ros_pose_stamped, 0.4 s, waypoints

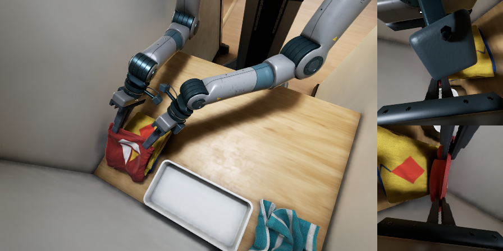R 681 -424 154, 67 -38 -64, 66 -10 75, 8. L 702 -289 154, 59 -54 -60, -66 10 -74, 7. Camera 789 -23 812, -27 -21 -94, -31 94 -12
right_pose: {position: {x: 0.6807, y: -0.4236, z: 0.1536}, orientation: {x: 0.722, y: 0.547, z: 0.169, w: 0.388}}
right_gripper: {position: 0.0078}
left_pose: {position: {x: 0.7021, y: -0.2894, z: 0.1538}, orientation: {x: -0.509, y: 0.736, z: -0.435, w: 0.100}}
left_gripper: {position: 0.0074}

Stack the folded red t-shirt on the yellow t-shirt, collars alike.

right_pose: {position: {x: 0.6334, y: -0.4169, z: 0.1168}, orientation: {x: 0.719, y: 0.549, z: 0.179, w: 0.385}}
right_gripper: {position: 0.0072}
left_pose: {position: {x: 0.6548, y: -0.2816, z: 0.1169}, orientation: {x: -0.507, y: 0.735, z: -0.437, w: 0.109}}
left_gripper: {position: 0.0072}
